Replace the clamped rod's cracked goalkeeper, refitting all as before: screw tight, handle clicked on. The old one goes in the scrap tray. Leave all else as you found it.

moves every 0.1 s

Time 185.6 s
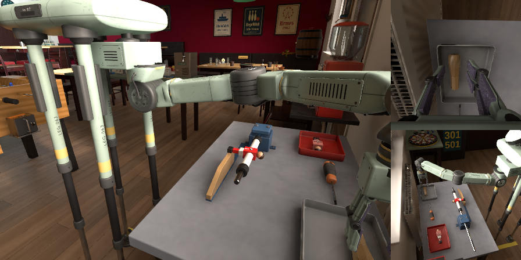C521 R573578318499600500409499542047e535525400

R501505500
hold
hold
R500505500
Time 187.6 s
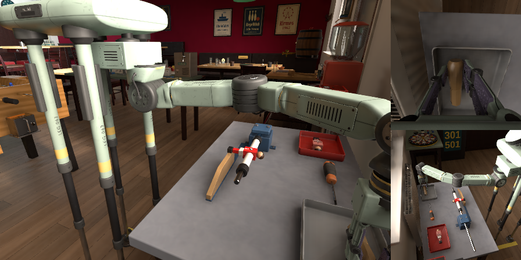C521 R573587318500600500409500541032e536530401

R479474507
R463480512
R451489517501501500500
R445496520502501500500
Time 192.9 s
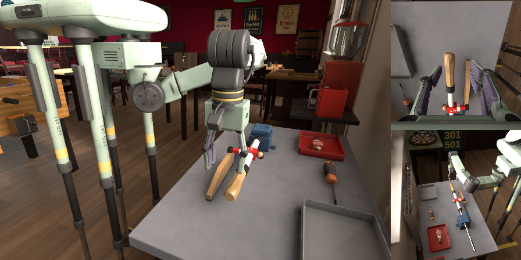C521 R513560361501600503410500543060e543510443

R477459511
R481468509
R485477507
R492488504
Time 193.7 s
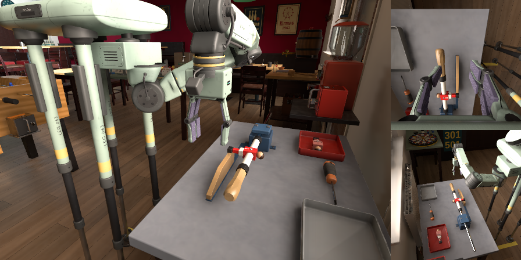C521 R506547365502600503410500543060e539502445

hold
hold
hold
hold
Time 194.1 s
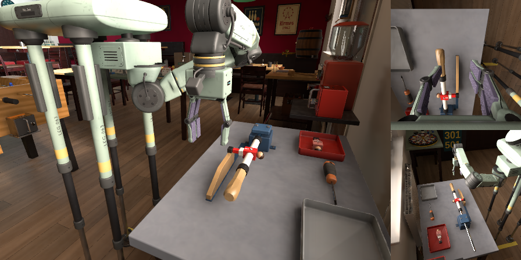C521 R506547365502600503410500543060e539502445

hold
hold
hold
hold
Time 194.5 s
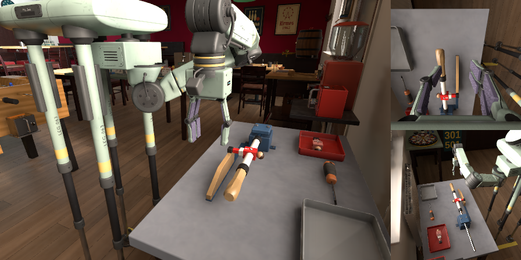C521 R506547365502600503410500543060e539502444

done
